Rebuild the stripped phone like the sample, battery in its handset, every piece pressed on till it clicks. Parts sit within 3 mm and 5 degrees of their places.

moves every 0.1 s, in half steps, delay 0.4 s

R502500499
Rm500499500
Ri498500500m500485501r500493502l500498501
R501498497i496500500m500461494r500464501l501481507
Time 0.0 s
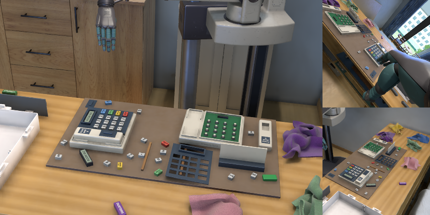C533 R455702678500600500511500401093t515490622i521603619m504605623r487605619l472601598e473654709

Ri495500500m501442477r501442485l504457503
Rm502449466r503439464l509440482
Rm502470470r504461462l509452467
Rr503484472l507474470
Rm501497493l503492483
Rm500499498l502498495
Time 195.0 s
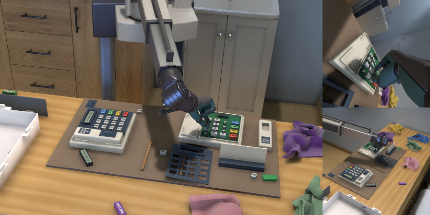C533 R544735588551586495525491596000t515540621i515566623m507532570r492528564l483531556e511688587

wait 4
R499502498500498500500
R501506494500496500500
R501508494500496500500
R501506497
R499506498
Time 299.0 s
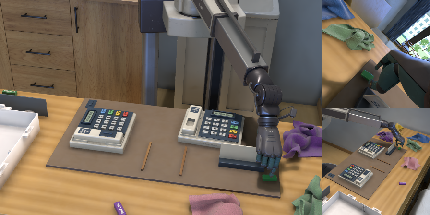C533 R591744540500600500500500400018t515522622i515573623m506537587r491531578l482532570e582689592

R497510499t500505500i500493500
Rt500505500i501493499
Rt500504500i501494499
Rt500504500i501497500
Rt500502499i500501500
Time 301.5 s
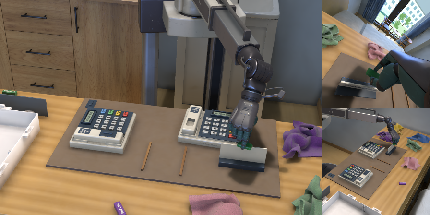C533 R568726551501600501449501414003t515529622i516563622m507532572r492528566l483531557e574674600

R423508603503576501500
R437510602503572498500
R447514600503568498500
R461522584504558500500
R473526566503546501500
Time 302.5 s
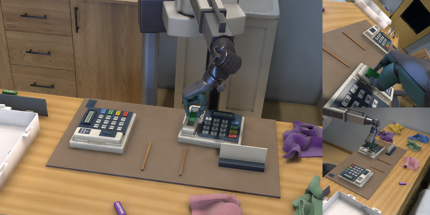C533 R532731598505600498402505518004t515529622i516563622m507533570r492529565l483531557e556676622

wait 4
R499502498503502501500
R497506499504506502500
R497508502
R498510501
R497512499500502500500
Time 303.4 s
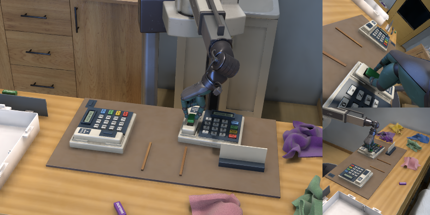C533 R532734599505600498403505522004t515529622i516563622m507533570r492529565l483531557e555679622

R499510498
R499508498
R500508500
hold
R499504498
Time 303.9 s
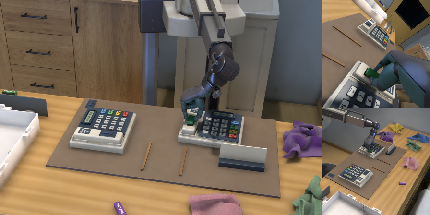C533 R531737600504600500403504526004t515529622i516563622m507533570r492529565l483531557e555682621

R499504498
R499500498
hold
hold
hold
hold
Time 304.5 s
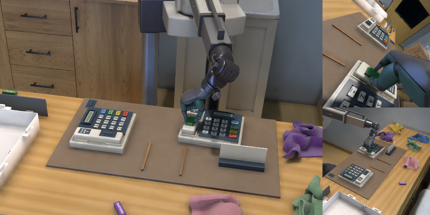C533 R531738600504600500403504526004t516529622i516563622m507533570r492529565l483531557e555683621

hold
Rt501512497i501490498r500500498
Rt500505499i500495499r500500499
Rt500499500i500499500r500500501
Ri500501500r500500501
Rt500499500r500500499
Ri500501500r500500499
Rt500498500i500502500
Rt500496500i500504500
Rt500495500
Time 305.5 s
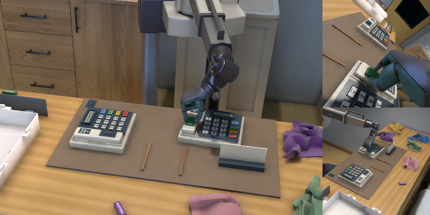C533 R531738600504600500403504526006t515528622i515565623m507533570r492528566l483531557e555683621

Rm500500504r500500503l500500503
Rt500499500m500500505l500499504
hold
Rm500501503r499501502l500500502
hold
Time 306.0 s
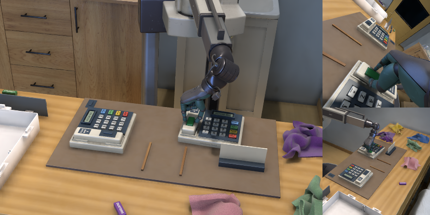C533 R531738600504600500403504526012t515524622i515569623m507533570r492528566l483531557e555683621

Rl500501501
hold
Rr500500499
hold
hold
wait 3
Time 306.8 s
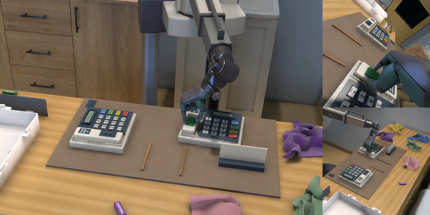C533 R531738600504600500403504526013t515523622i515569623m507534576r492529570l483531561e555683621

Rt500502500i500498500
R500496500t500498500i500502500m500500502r500500501l500500502
R500490500i500504500m499500505r500501503l500500504
R499482498i500505500m499502507r500501506l500500505
R499476498t500502500i500499500m499503509r500502506l500501508
R489472493500488500500t500506500i500491499
R477472486497470499500t500509500
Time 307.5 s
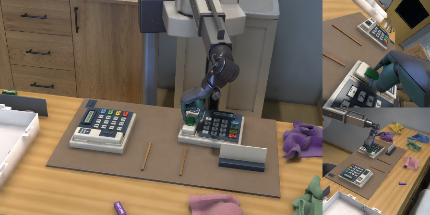C533 R531737600504600500403504526013t515523622i515569623m507534577r492529571l483531562e555682621

R467476478497450499500t500505500
R464484473494432499500t500505500l500501501
R471492473494422499500t500504500
R482496476493420497500t500504500
R495498484493420497500
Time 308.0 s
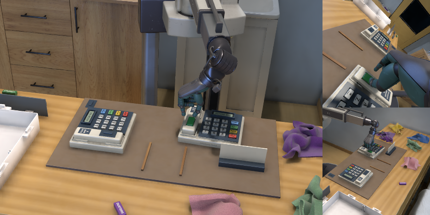C533 R527730597505600500400505505006t515529622i516564622m506537587r492532578l482532570e552676624

R508500495495420496500i500502501
R519504507495420496500t500504498i500499500m500499499
R525508517496422493500t499500500i500503501m501500500
R527510523496432493500i500499500
R526514526497442495500
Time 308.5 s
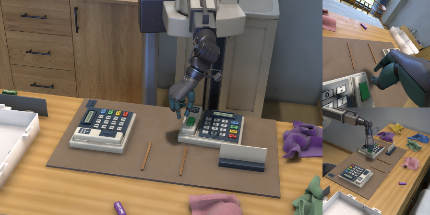C533 R524728592507600500418506443002t515533622i516563622m506537587r492532578l482532570e542674635

R519518523498458497500t501504499i501493499m500500499r500499499l500500499
R513522518500472496500t501500500i500498500m499500500r499500500l500500501
R508518509501486497500t500499500
Rt500498500i500501500
hold
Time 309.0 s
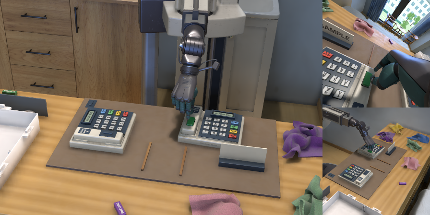C533 R530731598511599503467506406001t515534622i516564622m507536587r492532578l482532570e534676647

Rr500500499
hold
hold
hold
hold
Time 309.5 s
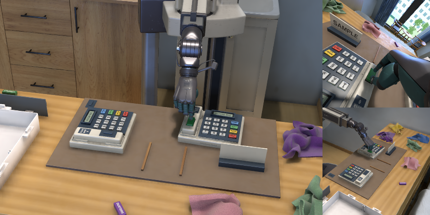C533 R532734600512599504476507403000t515534622i516561622m506536587r491532579l482532571e532679650

hold
hold
R500502500
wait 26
R497506499
R496510500
R497510499
R499508498
R498508497
R497506495
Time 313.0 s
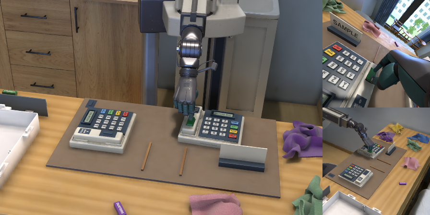C533 R531734600512599504475507403000t515534622i516561622m506536587r491532578l482532571e532679650

R498506494
R500508496t500501500i499507501m500500499r500499499l501500500
R501510497m500499499r500499498l501500499
R499512498m500499498
R499514498r500499497l501500499
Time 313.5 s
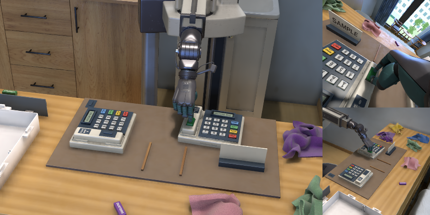C533 R531736599512599504475507403000t515533622i516560622m506536587r491532578l482532571e531681650

R501516497
hold
hold
R501516497
R501522497
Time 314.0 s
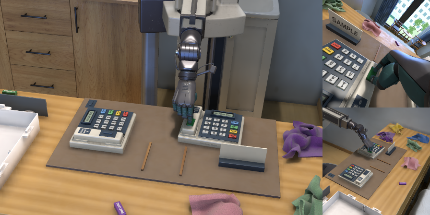C533 R531737600512599504475506403000t515534621i516562622m506536585r491531577l482532569e531682650

R499526498
R501528497
R501526497
hold
hold
R500510500
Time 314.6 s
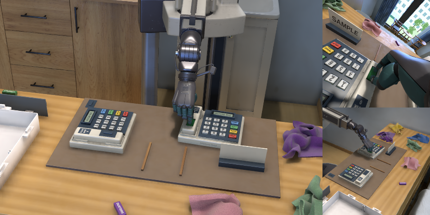C533 R531739600512599503475506403000t515534621i516561622m506535585r491531576l482532569e531683649

R500500500
R501486497l501500500
R499476498
R500482500
hold
hold
